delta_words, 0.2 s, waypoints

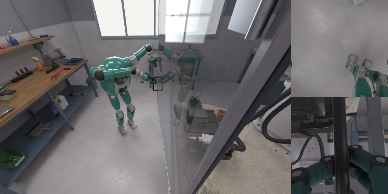R 73 608 995, 87 45 -18, 20 0 98, 0, tips 0 0 142, 12 2 145, -12 3 144. L 63 646 1377, 19 97 -13, -56 0 -83, 126, tips 0 75 145, 12 -74 147, -12 -74 147. Base. Camera 1727, -3 62 79, 100 4 0

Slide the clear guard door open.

R left 93 down 1 near 9 tipaway 1 ccw 1 tipleft 5 open 1t500518489i500484491m500486493 L right 0 tipaway 0 B500500500
